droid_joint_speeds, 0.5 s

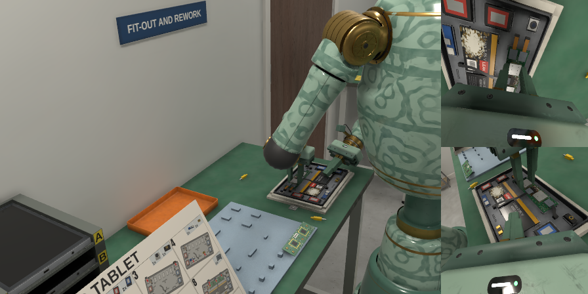R joints 30 4 -60 53 -102 67 -117, 329 104 33, -27 82 -50, 95 31 0, 0. L joints 10 29 -36 101 62 -109 22, 335 221 30, 1 1 -100, 76 65 1, 23. Torso joints 480. Base. Camera -778 769 717, 88 -23 -41, -28 -96 -5

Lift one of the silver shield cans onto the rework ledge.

[0.00, -0.01, 0.00, -0.02, 0.01, 0.00, -0.02, 1.00, 0.01, 0.02, 0.02, 0.08, 0.08, -0.11, 0.08, 0.84, 0.000, 0.000, 0.000, 0.000]
